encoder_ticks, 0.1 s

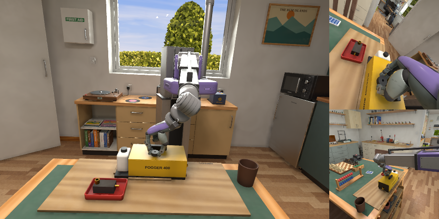R joints 23 78 199 -35 -91 112, 601 -358 416, 1 -1 -100, -67 -75 0, 21, tips 17 29 121, 24 65 123, 6 65 123, -8 28 64, -17 31 56. Torso joints 706. Base. Camera 1175 -510 758, -92 29 -28, 29 96 5
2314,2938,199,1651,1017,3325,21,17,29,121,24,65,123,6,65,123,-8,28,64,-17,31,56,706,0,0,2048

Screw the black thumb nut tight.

2332,2948,249,1743,853,3561,7,17,41,118,22,58,121,6,56,120,-8,28,63,-16,31,57,706,0,0,2048
